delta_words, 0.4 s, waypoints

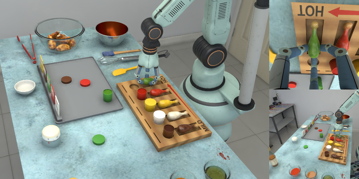R 110 827 1153, 1 100 0, -7 1 -100, 30, tips 0 -24 146, 20 12 146, -20 11 146. Base. Camera 871, 4 61 79, 100 -7 0

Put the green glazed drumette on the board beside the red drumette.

R down 4 cw 1 open 7t500495500i504502500m496502500 B501500500
